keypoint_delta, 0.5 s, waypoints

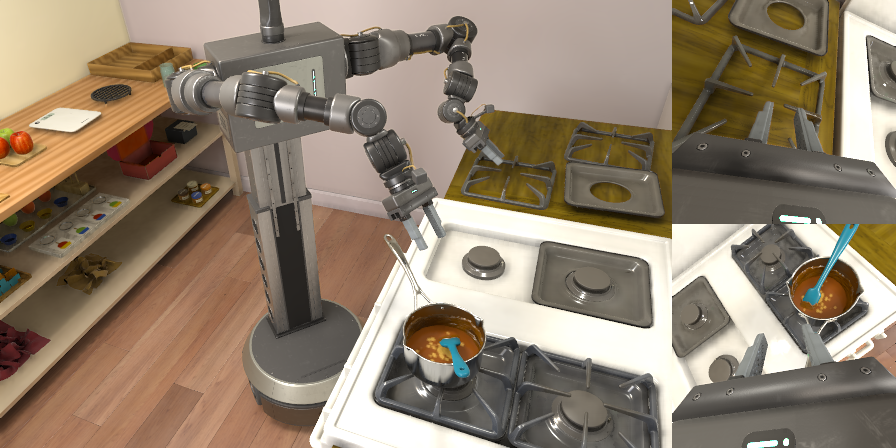R 163 725 914, 43 77 -48, -74 0 -67, 50. L 457 869 1480, 70 65 -29, -33 -7 -94, 30. Base. Camera 1988, -3 60 80, 100 5 0

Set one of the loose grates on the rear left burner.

R500500500 L498503533495501495504494492 B500500500
